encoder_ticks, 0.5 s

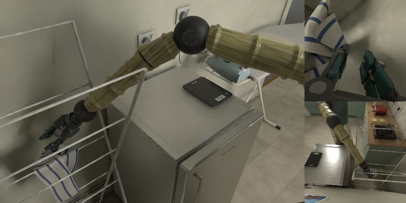R joints 103 13 14 60 -2 1 -69, 1102 -272 857, 71 9 -70, 60 -60 53, 34. Torso joints 704. Camera 642 449 1672, 5 -79 -62, -100 -9 3
3221,2194,2208,2736,2020,2055,1268,34,704

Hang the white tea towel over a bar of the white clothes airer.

3236,2187,2194,2753,2027,2058,1276,34,705
